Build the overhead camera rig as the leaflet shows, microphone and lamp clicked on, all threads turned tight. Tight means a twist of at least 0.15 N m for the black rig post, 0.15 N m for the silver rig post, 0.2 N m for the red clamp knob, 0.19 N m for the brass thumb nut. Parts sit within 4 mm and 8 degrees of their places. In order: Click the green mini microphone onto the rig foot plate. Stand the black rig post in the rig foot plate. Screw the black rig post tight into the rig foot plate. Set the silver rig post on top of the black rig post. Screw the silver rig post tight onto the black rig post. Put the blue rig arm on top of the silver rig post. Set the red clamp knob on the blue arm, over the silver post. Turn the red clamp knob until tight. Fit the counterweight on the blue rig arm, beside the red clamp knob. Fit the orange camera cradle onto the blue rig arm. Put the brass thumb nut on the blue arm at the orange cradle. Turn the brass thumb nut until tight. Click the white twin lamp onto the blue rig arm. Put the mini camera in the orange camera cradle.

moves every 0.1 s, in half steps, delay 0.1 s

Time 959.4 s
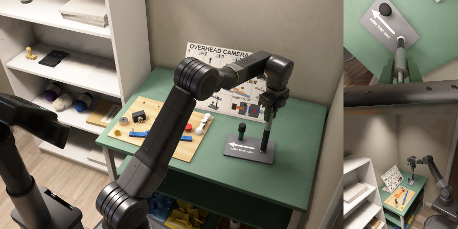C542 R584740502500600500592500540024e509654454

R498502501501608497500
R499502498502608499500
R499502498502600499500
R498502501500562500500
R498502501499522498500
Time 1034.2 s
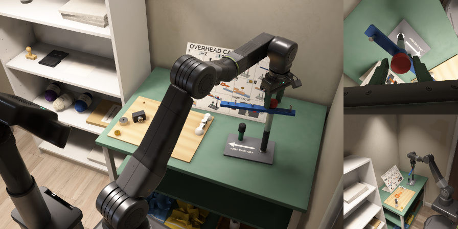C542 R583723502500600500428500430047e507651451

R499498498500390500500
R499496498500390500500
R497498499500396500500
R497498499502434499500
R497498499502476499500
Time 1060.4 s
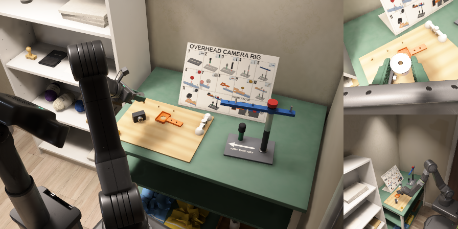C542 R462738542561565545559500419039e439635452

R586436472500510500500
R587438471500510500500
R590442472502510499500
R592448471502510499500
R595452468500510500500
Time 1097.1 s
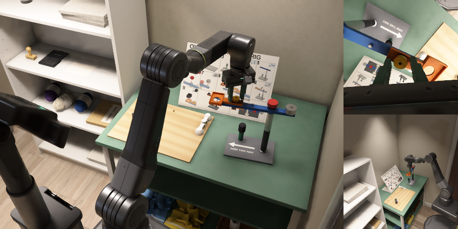C542 R551723511500600501410500456036e487639449

R499500498500394500500
R499498498499394498500
R499496498501394497500
R499498498500394500500
R498498497500394500500
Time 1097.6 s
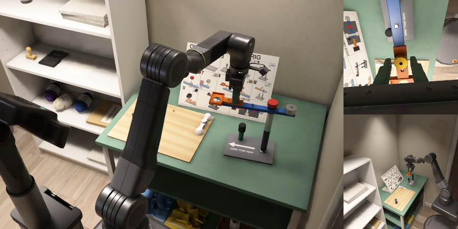C542 R551723511500600500487500401036e487639449

R499498498500402500500
R499498498502438499500
hold
hold
R497498499500500500464
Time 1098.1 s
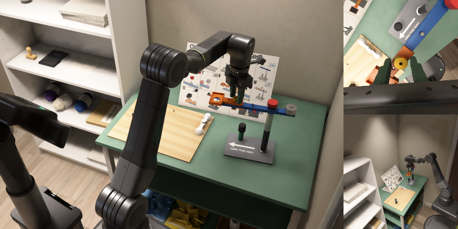C542 R551723511500600501543500410036e487639449

hold
R499498498
hold
hold
hold
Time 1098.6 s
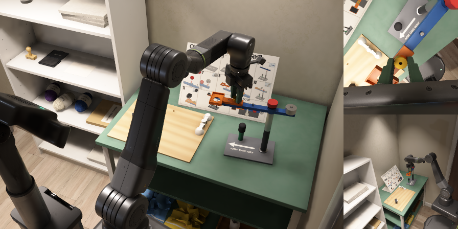C542 R551723511500600501543500410026e487639449

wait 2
R499500498500544500500
R499502498500588500500
R499502498500606500500
R499502498500606500500
R499502498500606500500
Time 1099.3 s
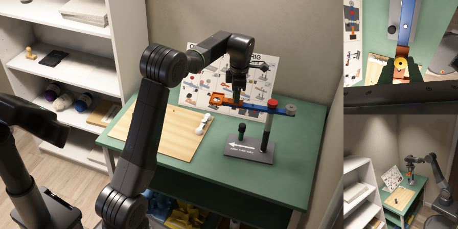C542 R551723511501600501483501401026e487639449

R499502498500606500500
R499502498501606502500
R499502498501606502500
R498502497501606502500
R498502497500606500500
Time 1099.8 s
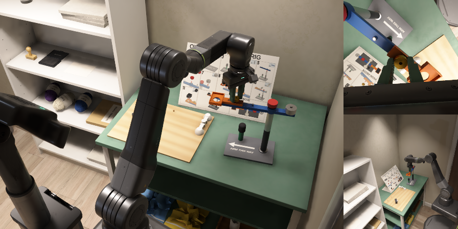C542 R551723511501600501405501469026e487639449

R498502497500606500500
R498502497501606502500
R498502497501606502500
R498502497501606502500
R496502498501606502500
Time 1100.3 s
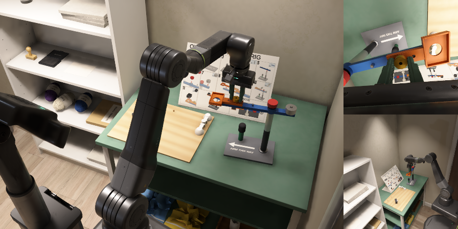C542 R551723511501600500422500562026e487639449

R496502498501606502500
R497502499501606502500
R497502499501606502500
R496502498501606502500
R496502498501606502500
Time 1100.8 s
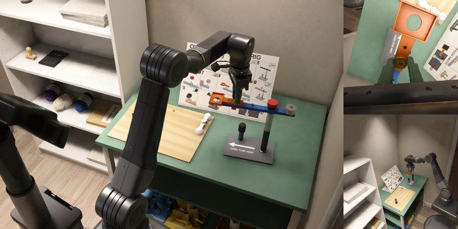C542 R551723511501600500508500600026e487639449

R497502499501608502500
R497502499503608501500
R497502499503606501500
R497502499503606501500
R497502499502606499500
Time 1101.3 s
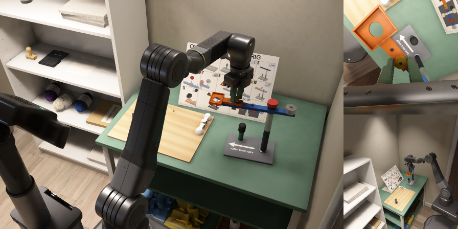C542 R551723511500600500588500547025e487639449

R497502499500606500500
R497502499500606500500
R497502499502598499500
R497502499502562499500
R498502501500524500500
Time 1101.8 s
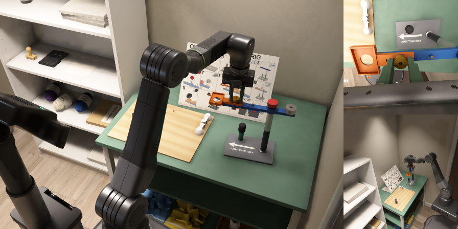C542 R551723511500600500594500465025e487639449

hold
hold
R497502499500498500511
hold
hold
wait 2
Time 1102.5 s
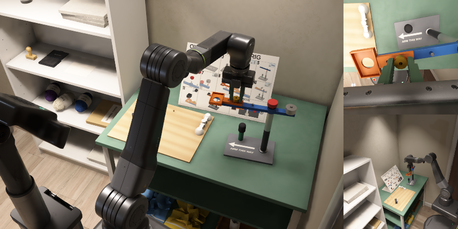C542 R551723511500600500593500463036e487639449

hold
R499498498500492500500
R499498498500456500500
R499498498500418500500
R499498498500398500500
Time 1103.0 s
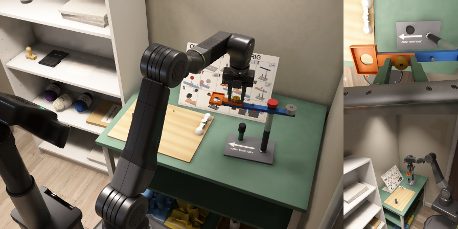C542 R551723511500600500600500494036e487639449

R499498498500394500500
R499498498500394500500
R499498498500394500500
R499498498500394500500
R499498498500394500500
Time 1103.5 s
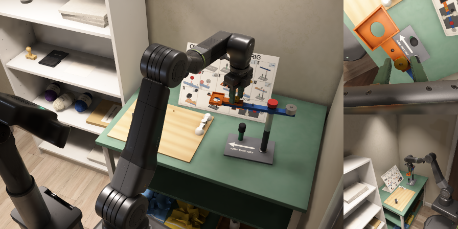C542 R551723511500600500560500580036e487639449

R499498498500394500500
R499500498500394500500
R499500498500396500500
R498498497500396500500
R498498497500394500500
